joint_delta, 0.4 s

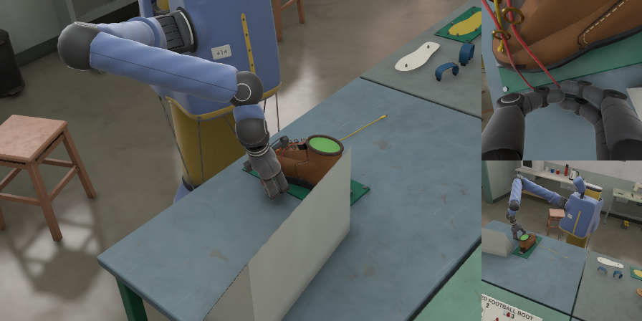R joints 124 40 -125 98 -67 42 150, 753 -228 820, -20 28 -94, 98 0 -21, 0, tips 0 -7 157, 15 7 160, -15 6 159. Torso joints 406. Base. Camera 1942 -880 1911, -73 35 -59, 49 87 -9

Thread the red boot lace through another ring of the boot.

R506511488494484505467500t500501499i500497498m500499499 B500500500
